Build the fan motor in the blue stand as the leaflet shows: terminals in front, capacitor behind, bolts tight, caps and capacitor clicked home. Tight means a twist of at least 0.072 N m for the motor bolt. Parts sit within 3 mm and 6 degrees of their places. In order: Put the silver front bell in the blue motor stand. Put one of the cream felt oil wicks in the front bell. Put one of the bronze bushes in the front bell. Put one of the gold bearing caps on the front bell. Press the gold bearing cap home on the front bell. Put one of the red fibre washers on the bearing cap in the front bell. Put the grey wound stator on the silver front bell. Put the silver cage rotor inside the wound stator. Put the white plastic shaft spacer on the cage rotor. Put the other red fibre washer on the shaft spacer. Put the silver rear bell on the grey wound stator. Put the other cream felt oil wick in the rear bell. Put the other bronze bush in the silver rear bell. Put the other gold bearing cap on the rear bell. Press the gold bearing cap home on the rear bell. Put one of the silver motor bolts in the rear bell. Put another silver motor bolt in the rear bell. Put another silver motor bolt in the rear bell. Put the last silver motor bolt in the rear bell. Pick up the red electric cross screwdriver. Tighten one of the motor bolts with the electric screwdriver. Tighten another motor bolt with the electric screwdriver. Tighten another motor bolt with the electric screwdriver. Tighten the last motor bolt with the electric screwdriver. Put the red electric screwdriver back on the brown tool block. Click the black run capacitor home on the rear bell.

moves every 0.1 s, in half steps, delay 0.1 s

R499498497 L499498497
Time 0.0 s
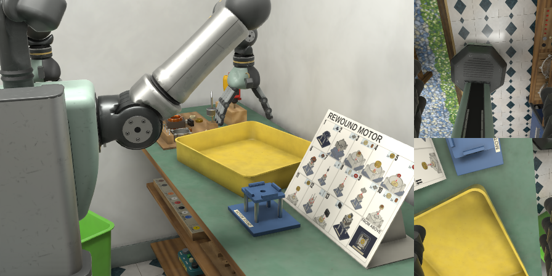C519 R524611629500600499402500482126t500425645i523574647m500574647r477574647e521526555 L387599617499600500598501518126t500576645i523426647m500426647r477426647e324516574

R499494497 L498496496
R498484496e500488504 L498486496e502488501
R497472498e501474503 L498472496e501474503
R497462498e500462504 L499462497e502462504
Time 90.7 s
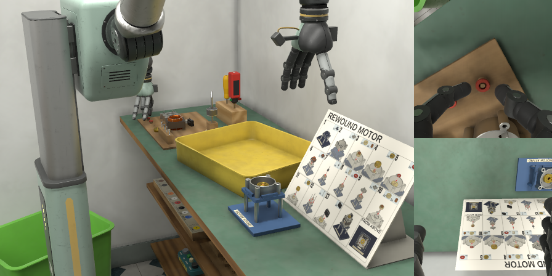C519 R555571543499600500460500592126t500425645i523574647m500574647r477574647e482486528 L431669837500600500527500596025t500522645i523399630m500479646r477400631e402553782

L499508497
hold
hold
hold
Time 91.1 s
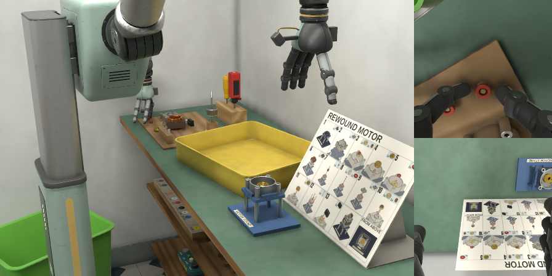C519 R555571543499600500460500592126t500425645i523574647m500574647r477574647e482486528 L431670837500600500527500596025t500522645i523399630m500479646r477400631e402554782

Lt500499500m500501500r500498498
Lt500496500m500504500
hold
Lt500495500m500504500r500497497
Lt500495500m500504500
Lm500504500
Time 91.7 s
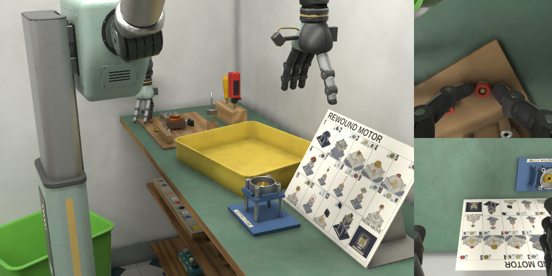C519 R555571543499600500460500592126t500425645i523574647m500574647r477574647e482486528 L431670837500600500527500596018t500519645i523399630m500483646r477401632e402554782

Lt500495500m500504500
Lt500498500m500502500
Lt500497499i500500499m500504498r500497498
Lt500495498i500503502m500508497r500501500
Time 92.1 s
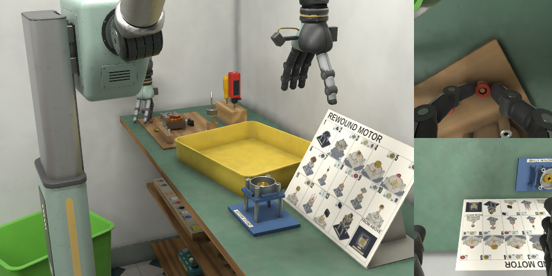C519 R555571543499600500460500592126t500425645i523574647m500574647r477574647e482486528 L431670837501600500527500596015t500517645i523399630m500485647r477401632e402554782

L497498498i500505504r500504503
L497476498t500494498i500505504r500506505
L498452499i500503502m500507498r500506505
L499444497i500501501r500507505
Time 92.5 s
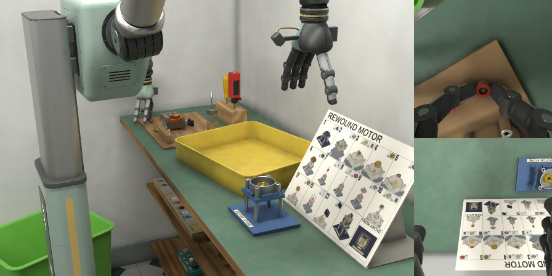C519 R555571544499600500460500592126t500425645i523574647m500574647r477574647e482486528 L431667837500600500527500596013t500516645i523407637m500486646r477404635e399552782

L498448496r500504503
L498468496i500499499m500508497r500504502
Lr500503502
hold
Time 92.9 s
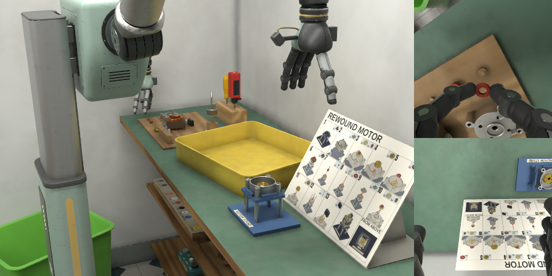C519 R555571543499600500460500592126t500425645i523574647m500574647r477574647e482486528 L431659836500600500527500596012t500516645i523409639m500486646r477410639e396549782

Li500502501r500504502
L498498499i500504502r500503502
hold
L499486497i500504502r500503501
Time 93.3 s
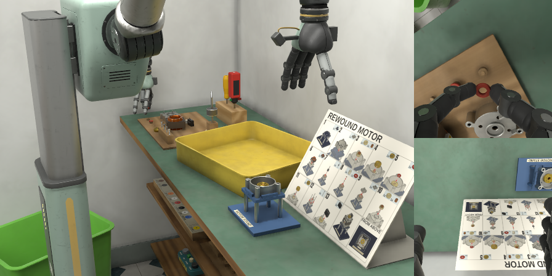C519 R555571543499600500460500592126t500425645i523574647m500574647r477574647e482486528 L431659837500600500527500596012t500516645i523412640m500486646r477414641e396549782

L499468497i500505503r500501500
L498448499
L498430499r500502501
L498428496
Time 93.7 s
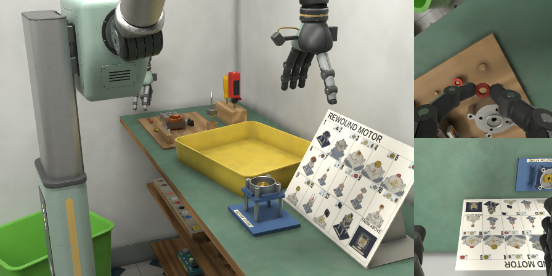C519 R555571543499600500460500592126t500425645i523574647m500574647r477574647e482486528 L431651837501600500527500596012t500516645i523417643m500486646r477415642e392547781

L499434497
L498452499
L501476498
L499494497499500502500
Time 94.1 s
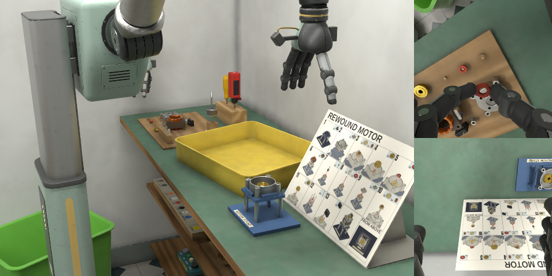C519 R555571543499600500460500592126t500425645i523574647m500574647r477574647e482486528 L431639837500600500527500596012t500516645i523418643m500486646r477418643e389545780

hold
hold
hold
hold
L500498496
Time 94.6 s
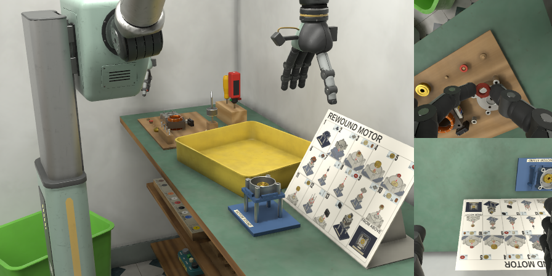C519 R555571543499600500460500592126t500425645i523574647m500574647r477574647e482486528 L431639837500600500527500596012t500516645i523418643m500486646r477418643e390545781

hold
hold
hold
B499498496
B498494484
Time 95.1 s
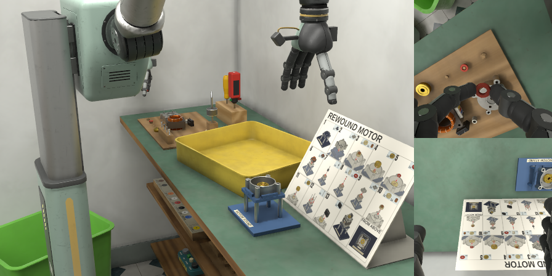C519 R554570543499600500460500592126t500425645i523574647m500574647r477574647e481486528 L432639836500600500527500596012t500516645i523418643m500486646r477418643e390545780

B496488467
B494483451
B492478440
B491477436
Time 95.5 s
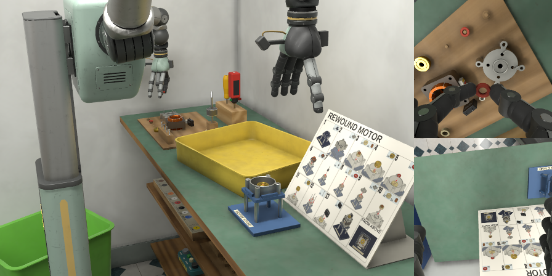C519 R542571518499600500473500596126t500425645i523574647m500574647r477574647e467486513 L459639825500600500540500592012t500516645i523418643m500486646r477418643e410545775

B490476434
L496500500 B491479439
B494483451
B496488464
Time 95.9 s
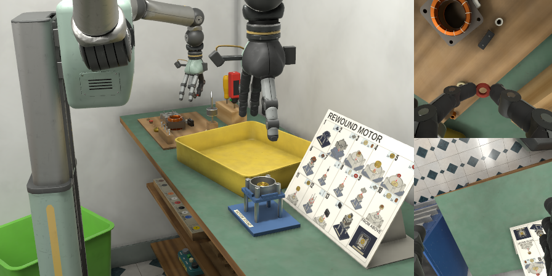C519 R518571486499600501490499600126t500425645i523574647m500574647r477574647e444486496 L492638803500600500556500583012t500516645i523418643m500486646r477418643e436545764

B498493480
hold
hold
hold
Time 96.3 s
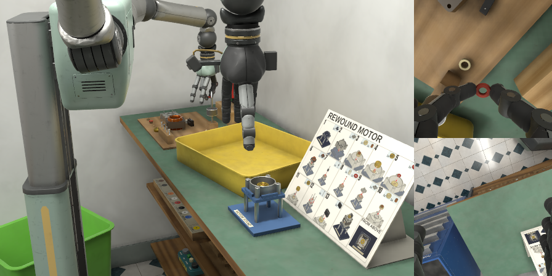C519 R514571482499600500494500600126t500425645i523574647m500574647r477574647e440486493 L499639800499600500558500581012t500516645i523418643m500486646r477418643e441545761

hold
hold
hold
hold
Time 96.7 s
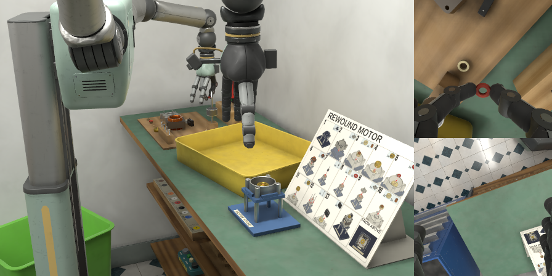C519 R513571482499600500494500600126t500425645i523574647m500574647r477574647e440486493 L498639800500600500558500581012t500516645i523418643m500486646r477418643e440545762

hold
hold
L498496499
L497478498
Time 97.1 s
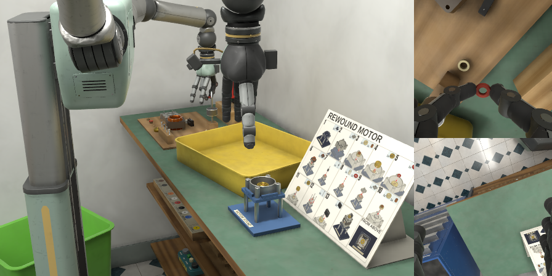C519 R514571482499600500494500600126t500425645i523574647m500574647r477574647e440486493 L498639800500600500558500581012t500516645i523418643m500486646r477418643e440545762

L498460496
L500458493
L503462488
L504464486
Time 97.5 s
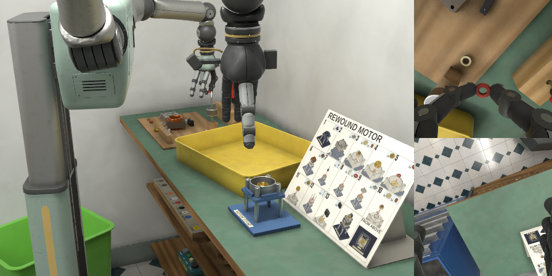C519 R513571482499600500494500600126t500425645i523574647m500574647r477574647e440486493 L499631798500600500558500581012t500516645i523418643m500486646r477418643e439544762

Re504500500 L507468481e500484500
L511474469e498478499
Re501496498 L515472458e498476499
Re503500499 L513476454e498478499
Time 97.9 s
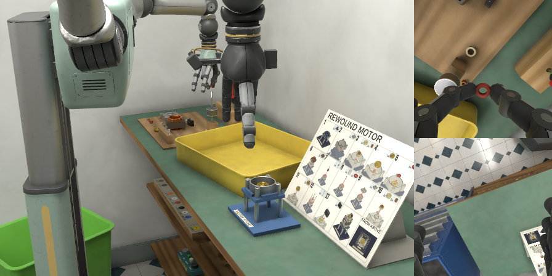C519 R514570482499600500494500600126t500425645i523574647m500574647r477574647e440485493 L502625792500600500559500581012t500516645i523418643m500486646r477418643e437540762

L521480436e502480497
L536480407e511480497
L543486388e518484497
L543492384e528488496
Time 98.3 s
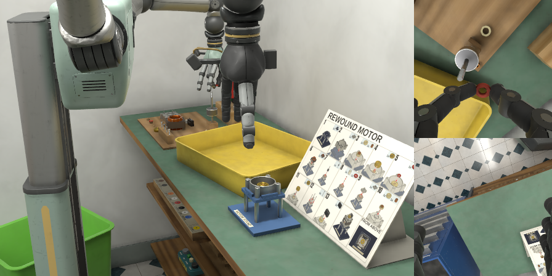C519 R514570482499600500494500600126t500425645i523574647m500574647r477574647e440486493 L509621774500600501558500581012t500516645i523418643m500486646r477418643e439536761

L543498384e539486493
L545502385e550484490
L543504384e557476485
L541506383
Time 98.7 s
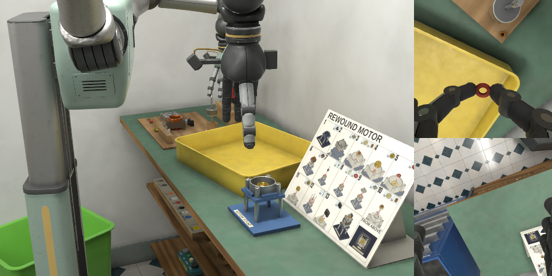C519 R514571482499600500494500600126t500425645i523574647m500574647r477574647e440486493 L518622749500600501558500581012t500516645i523418643m500486646r477418643e449532759

L539506382
L537508378
L533508380e577478464
L531508381e582478455
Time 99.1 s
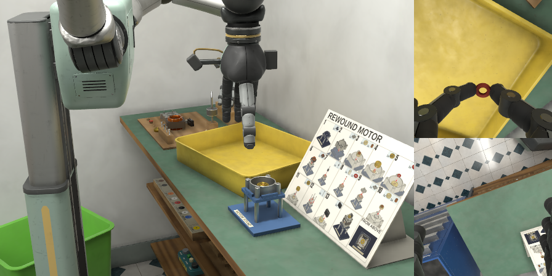C519 R514571482499600500494500600126t500425645i523574647m500574647r477574647e440486493 L527624723500600501558499581012t500516645i523418643m500486646r477418643e465527753

L525510382e580484452
L522510380e581492445
L519512381e579494440
L516512377
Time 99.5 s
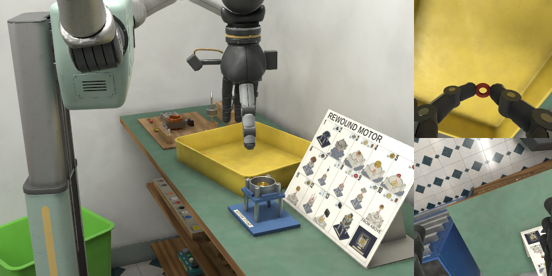C519 R514571482499600500494500600126t500425645i523574647m500574647r477574647e440486493 L532626697500600501558499581012t500516645i523418643m500486646r477418643e482524741

L514512378
L510514376
L506514376500500500500e571506414
L503516376e567504405
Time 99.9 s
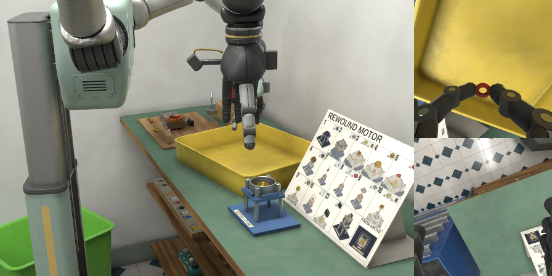C519 R514571482499600500494500600126t500425645i523574647m500574647r477574647e440486493 L535629673500600501558499581012t500516645i523418643m500486646r477418643e494525729

L500516377
L497516380
L495516379e546510395
L496516381e538508392
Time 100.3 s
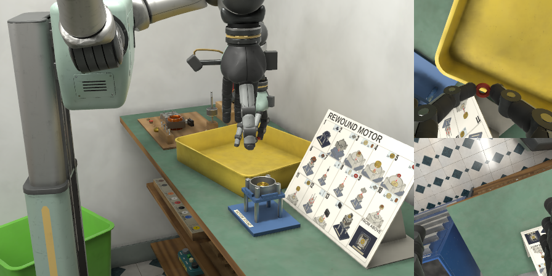C519 R514571482499600500494500600126t500425645i523574647m500574647r477574647e440486493 L535634643500600501558499581012t500516645i523418643m500486646r477418643e509527703

L496516377e532518387
L495518379e524524389
L496518384
L497518391
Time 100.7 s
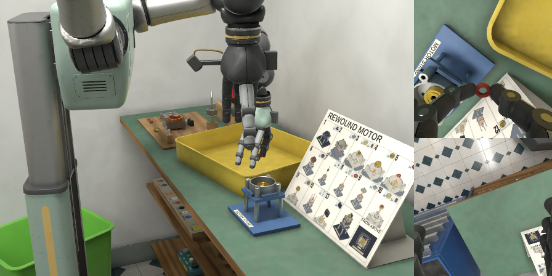C519 R514571482499600500494500600126t500425645i523574647m500574647r477574647e440486493 L535637619500600501558499581012t500516645i523418643m500486646r477418643e514530685

L494516411
L496514428
L497512454
L497510477
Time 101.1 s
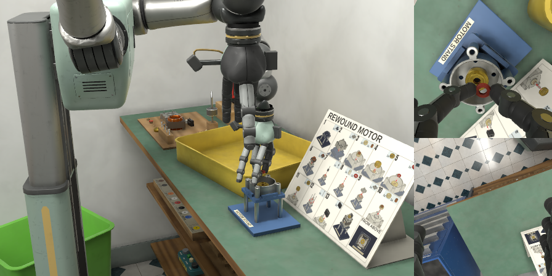C519 R514571482499600500494500600126t500425645i523574647m500574647r477574647e440486493 L534641600500600501558499581012t500516645i523418643m500486646r477418643e514537663

L499508495
hold
hold
hold
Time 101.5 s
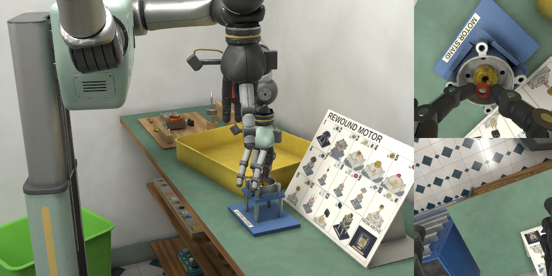C519 R514571482499600500494500600126t500425645i523574647m500574647r477574647e440486493 L534642599501600501558499581012t500516645i523418643m500486646r477418643e514538662

hold
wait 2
L497498505
hold
L498498503
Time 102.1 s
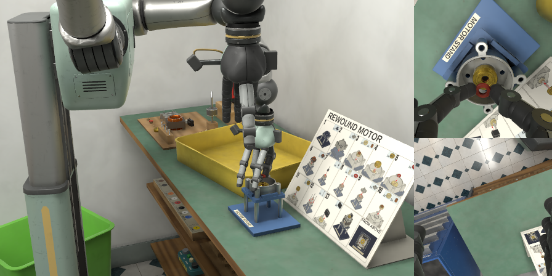C519 R514571482499600500494500600126t500425645i523574647m500574647r477574647e440486493 L534642599501600501558499581012t500516645i523418643m500486646r477418643e514537662

hold
hold
L498506503497500501500
L500512504495500501500
L499516506
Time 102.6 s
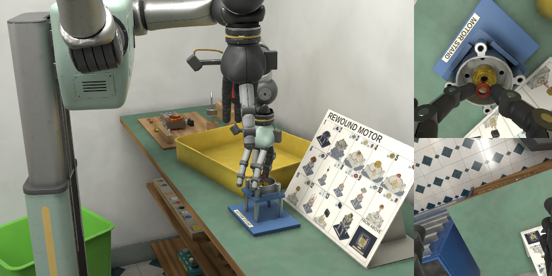C519 R514571482499600500494500600126t500425645i523574647m500574647r477574647e440486493 L534643599500600500558500581012t500516645i523418643m500486646r477418643e515539664

L497516505497500501500
L499512502
L499506502
L499502502
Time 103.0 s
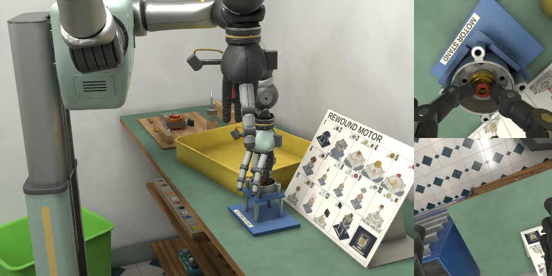C519 R514571482499600500494500600126t500425645i523574647m500574647r477574647e440486493 L534646600500600498558502581012t500516645i523418643m500486646r477418643e515540664

hold
hold
L499498502
hold
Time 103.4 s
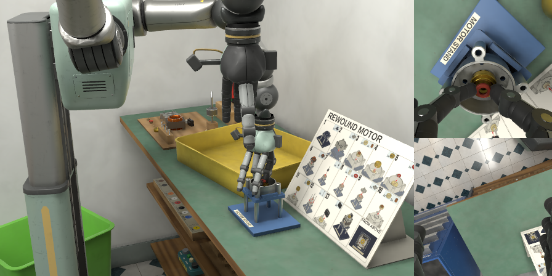C519 R514571482499600500494500600126t500425645i523574647m500574647r477574647e440486493 L534646600500600498558502581012t500516645i523418643m500486646r477418643e515541664

hold
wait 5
Lt500497499m500505499
Lt500499500m500502500
Lt500501500m500499500
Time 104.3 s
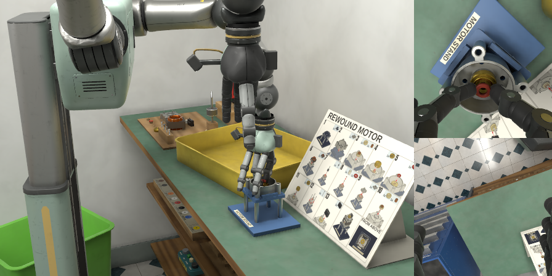C519 R514571482499600500494500600126t500425645i523574647m500574647r477574647e440486493 L535646600500600498558502581012t500516645i523418643m500486646r477418643e515540664

hold
Lt500501500m500499500
Lt500501500m500499500
Lt500502500m500498500
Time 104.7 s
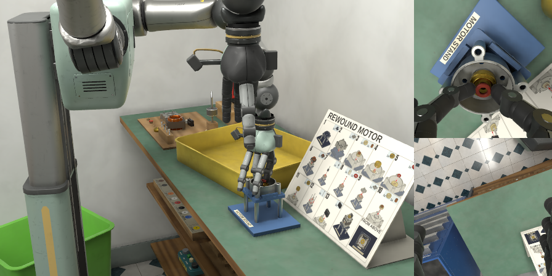C519 R514571482499600500494500600126t500425645i523574647m500574647r477574647e440486493 L535646600500600498558502581015t500518645i523418643m500485646r477418643e515540664

Lm500497500
hold
hold
Li500499499m500499500r500499499
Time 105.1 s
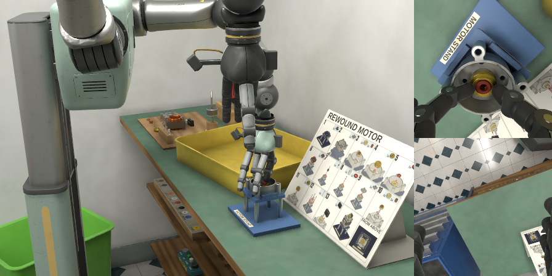C519 R514571482499600500494500600126t500425645i523574647m500574647r477574647e440486493 L535646600500600498558502581020t500520645i523418643m500482646r477418643e515540664

Li500490494r500490494
Li500487491r500485491
Li500487491r500484490
Li500488491r500489492
L496494502i500493494r500494495
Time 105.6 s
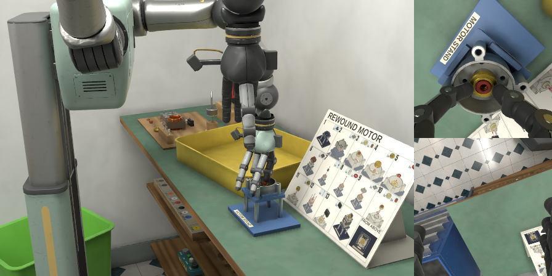C519 R514571482499600500494500600126t500425645i523574647m500574647r477574647e440486493 L535646600500600498558502581020t500520645i523405635m500482646r477402633e515540664

L496478502i500494496
L499466502r500498498
L499474502
Lr500499499
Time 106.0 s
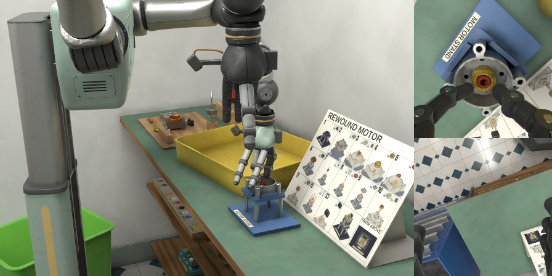C519 R514571482499600500494500600126t500425645i523574647m500574647r477574647e440486493 L535642600500600498558502581020t500520645i523398629m500482646r477399631e515538665

Lr500497497
hold
Lt500501500m500499501r500497497
Lt500510503i500504503m500490503r500502501
Lt500529505i500514510m500472505r500510507
Lt500544503i500523515m500460503r500517511
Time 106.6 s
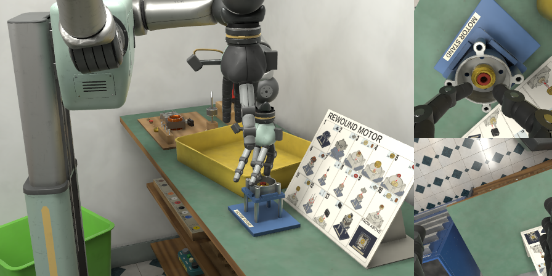C519 R514571482499600500494500600126t500425645i523574647m500574647r477574647e440486493 L535642600500600498558502581029t500524646i523400631m500477648r477402633e515538665

Lt500547498i500524514m500459499r500520511
Lt500534495m500469496r500514506
Lt500520495m500481496
Lm500491497r500501499
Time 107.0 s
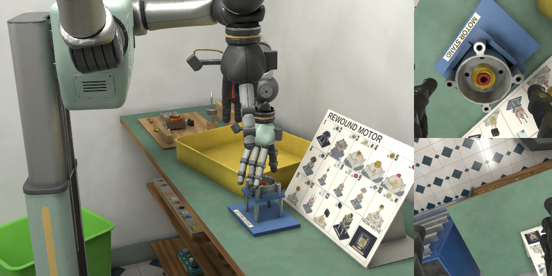C519 R514571482499600500494500600126t500425645i523574647m500574647r477574647e440486493 L535642600500600498558502581119t500569647i523424646m500432649r477426648e515538665

Lr500499499
L497496505t500500499i500503500m500501499r500502500
L495484513t500496499i500506500m500505500r500506500
L492472525498502499500t500492499i500509500m500508500r500509500
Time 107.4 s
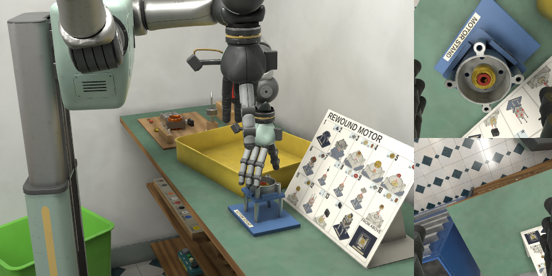C519 R514571482499600500494500600126t500425645i523574647m500574647r477574647e440486493 L534641600500600498558502581126t500574646i523428647m500428647r477427647e515537666

L485470549498504499500t500490499i500510499m500510499r500510499
L477476575500504500500t500490499i500510499m500510499r500510499
L472480599500506500500t500492500i500510500m500510500r500510500e493474586
L470484614500508500500t500493500i500505500m500510500r500510500
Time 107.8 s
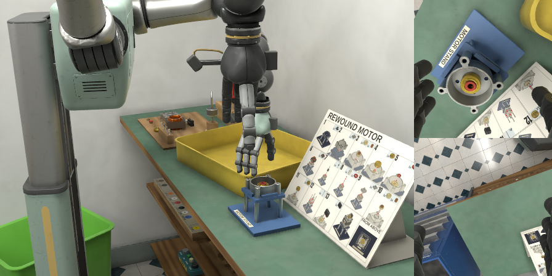C519 R514571482499600500494500600126t500425645i523574647m500574647r477574647e440486493 L531636612500600497561502580104t500563645i523440646m500440646r477440647e514532682

L467488622502510501500t500494500i500506500m500505500r500505500
L466492624502510501500t500494500i500505500m500505500r500504500
L467494620500510500500t500501500i500501500m500501500r500501500
L468494621500512500500t500491501i500507501m500508500r500508500e454486603
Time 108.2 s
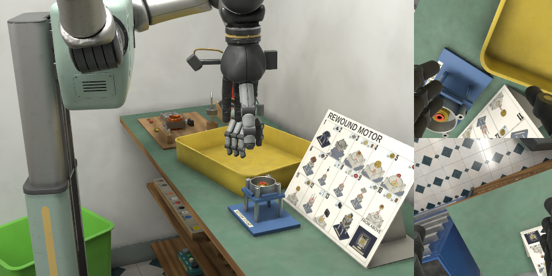C519 R514571482499600500494500600126t500425645i523574647m500574647r477574647e440486493 L524633638500600498566502575091t500556645i523447646m500448647r477447647e508529707

L472494623503512499500t500501499i500502500m500501500r500501500e447484599
L474494624503512499500t500498499e438490598
L475496625502514501500t500494500i500503500m500502500r500502500e429496597
L477496626502514501500t500498500i500499500m500499500r500499500e420498592
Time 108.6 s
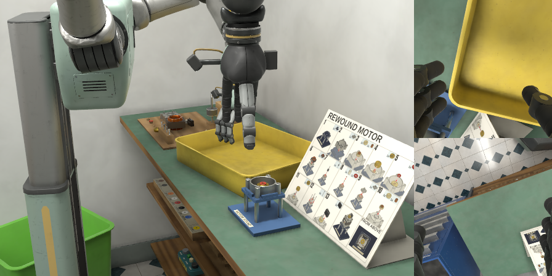C519 R514571482499600500494500600126t500425645i523574647m500574647r477574647e440486493 L519632661500600498572501569086t500555645i523450647m500450647r477450647e498526724

L478494628502514501500t500499500m500499500e413504588
L477494626500514500500e407510580
L479496622501514498500e407512568
L483496624503514499500e407516559
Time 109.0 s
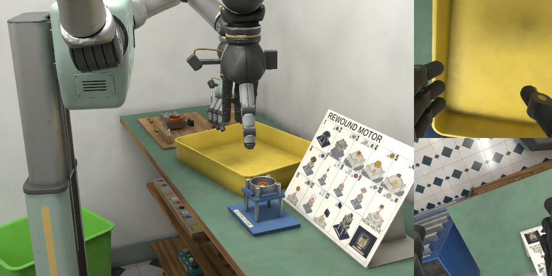C519 R514571482499600500494500600126t500425645i523574647m500574647r477574647e440486493 L514632691500600498580502560085t500552645i523449647m500450647r477449647e473528748

L485494624502514501500e411522549
L483496624502516501500e410522542
L482496626503516499500
L484496623501514498500
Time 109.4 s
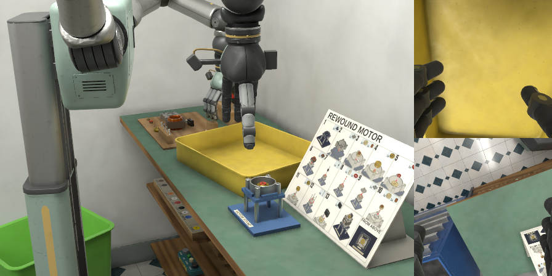C519 R514571482499600500494500600126t500425645i523574647m500574647r477574647e440486493 L511631718499600498586501551085t500553645i523449647m500449647r477449647e452534758

L480500621501514498500
L476502623503516499500
L470506622503516499500
L464510620503514499500
